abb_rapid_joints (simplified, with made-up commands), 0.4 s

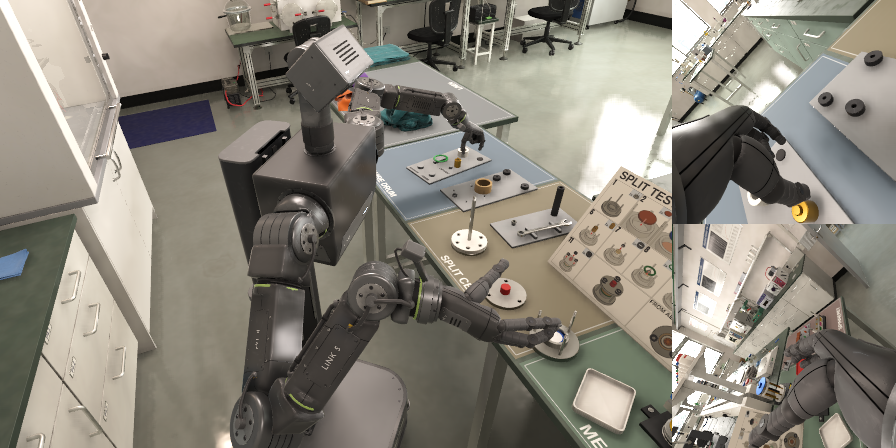R joints 15 53 19 141 48 -67 131, 475 -271 409, 69 73 4, 71 -65 -27, 81, tips 13 -10 103, 18 89 104, 3 90 105, -11 90 102, -24 88 86. L joints 90 114 -107 82 85 -37 12, 278 724 89, 0 -1 -100, -77 -63 0, 34, tips 13 -7 105, 13 -72 105, 5 -37 62, -8 -34 56, -18 -33 50. Torso joints 748. Base. Camera 434 -729 852, -36 72 -60, 92 39 -8
T_ROB_R: MoveAbsJ [14.7,53.0,18.9,141.5,47.8,-66.6,131.2], v10, fine, tool0;
T_ROB_R: g_MoveTo 80.6;
T_ROB_R: Set_thumb [12.5,-10.4,103.3];
T_ROB_R: Set_index [17.8,89.0,104.3];
T_ROB_R: Set_middle [3.3,89.6,105.3];
T_ROB_R: Set_ring [-10.6,89.9,102.2];
T_ROB_R: Set_little [-23.7,87.8,85.8];
T_ROB_L: MoveAbsJ [90.0,113.8,-107.0,82.5,85.1,-36.7,12.1], v10, fine, tool0;
T_ROB_L: g_MoveTo 34.4;
T_ROB_L: Set_thumb [12.6,-7.1,104.7];
T_ROB_L: Set_index [12.7,-71.8,105.1];
T_ROB_L: Set_middle [5.4,-36.6,62.2];
T_ROB_L: Set_ring [-8.4,-33.9,55.7];
T_ROB_L: Set_little [-17.9,-33.1,50.2];
Set_torso [748.3];
Set_base [0.0,0.0,0.0];

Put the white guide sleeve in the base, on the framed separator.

T_ROB_R: MoveAbsJ [14.6,52.9,19.0,141.5,47.8,-66.5,131.1], v10, fine, tool0;
T_ROB_L: MoveAbsJ [91.7,104.1,-116.7,57.0,94.2,-32.9,15.1], v300, fine, tool0;
T_ROB_L: g_MoveTo 34.7;
T_ROB_L: Set_thumb [12.6,-6.9,104.7];
T_ROB_L: Set_index [12.7,-72.5,105.4];
T_ROB_L: Set_middle [5.4,-37.2,62.2];
T_ROB_L: Set_little [-17.1,-32.9,49.3];
Set_base [-0.1,0.1,0.0];
